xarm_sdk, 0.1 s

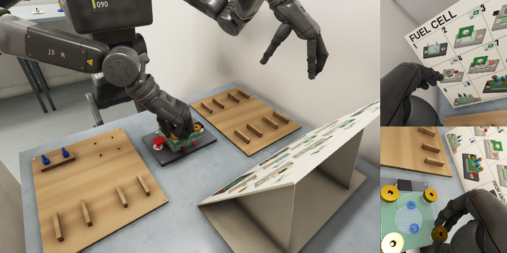R 518 -34 62, -1 0 -100, 61 80 0, 17, tips 13 30 124, 24 62 125, 6 62 125, -10 41 60, -21 39 55. L 619 225 235, 0 -1 -100, -94 -33 0, 96, tips 15 12 123, 21 -106 124, 4 -106 125, -13 -107 122, -28 -105 102. Base. Camera 889 -249 446, -63 45 -64, 56 83 3
right.set_servo_cartesian([517.6, -34.3, 62.0, -179.8, -0.3, 142.7])
right.set_gripper_position(150)
right.move_thumb(13.3, 30.2, 124.0)
right.move_index(23.8, 62.0, 125.2)
right.move_middle(6.4, 62.4, 124.8)
right.move_ring(-9.5, 40.5, 59.9)
right.move_little(-20.9, 39.3, 54.7)
left.set_servo_cartesian([618.9, 224.7, 234.7, 179.8, -0.2, -70.4])
left.set_gripper_position(850)
left.move_thumb(15.1, 12.0, 123.1)
left.move_index(21.4, -106.0, 124.1)
left.move_middle(3.9, -106.1, 124.9)
left.move_ring(-13.1, -107.1, 121.6)
left.move_little(-28.0, -104.5, 102.1)
base.move(0.0, 0.0, 0.0)

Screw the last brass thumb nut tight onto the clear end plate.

right.set_servo_cartesian([516.9, -33.5, 61.8, -179.8, -0.4, 123.4])
right.set_gripper_position(17)
right.move_thumb(16.8, 46.1, 119.2)
right.move_index(22.1, 52.8, 122.4)
right.move_middle(6.1, 55.6, 122.2)
right.move_ring(-9.6, 40.6, 58.1)
right.move_little(-20.7, 39.2, 53.7)
left.set_servo_cartesian([618.5, 224.3, 234.8, 179.8, -0.2, -70.4])
left.move_thumb(15.2, 11.7, 123.2)
left.move_index(21.3, -106.0, 124.3)
left.move_ring(-13.0, -106.2, 121.5)
left.move_little(-28.2, -104.9, 102.1)
base.move(0.0, 0.1, 0.0)
